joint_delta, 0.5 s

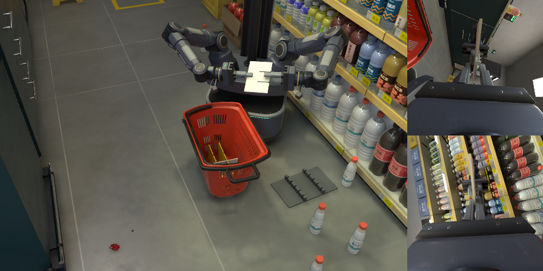R joints 21 54 52 80 44 51 -2, 546 66 700, -1 100 8, -25 7 -97, 3. L joints 38 41 46 72 38 78 6, 545 139 705, 2 -100 -8, 25 -7 96, 21. Torso joints 32. Base. Camera 2052 240 1664, -73 -19 -66, -25 97 0

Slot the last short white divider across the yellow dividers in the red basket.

R537461487523495512521497 L521495490467485551509537 B500500500
